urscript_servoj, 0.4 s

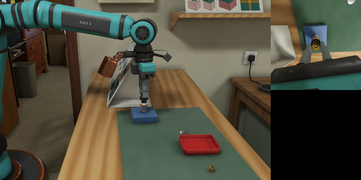R joints 0 12 86 0 81 155, 784 5 113, 1 0 -100, 44 -90 0, 28. Base. Camera 901 -863 450, -16 92 -35, 99 17 0
servoj([-0.0081, 0.2113, 1.4989, -0.0021, 1.4211, 2.6990])
rq_move(190)
set_base([0.000, 0.000, 0.0000])

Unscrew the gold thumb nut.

servoj([-0.0065, 0.2137, 1.4955, 0.0011, 1.4274, 2.8991])
rq_move(202)
